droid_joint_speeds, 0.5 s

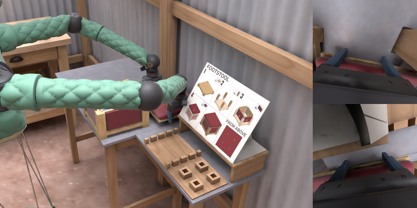R joints 88 30 -110 76 -90 72 -42, 918 -190 47, -1 -7 -100, -100 2 1, 98. L joints 88 25 -111 74 -87 69 -42, 923 110 46, 0 2 -100, 100 -2 0, 100. Torso joints 725. Base. Camera 38 -1471 1103, 42 73 -53, 87 -50 1

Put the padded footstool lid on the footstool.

[0.03, 0.01, 0.01, 0.02, 0.01, 0.03, 0.00, 0.11, 0.03, 0.01, 0.01, 0.02, 0.01, 0.03, 0.00, 0.09, 0.000, 0.000, 0.000, 0.000]
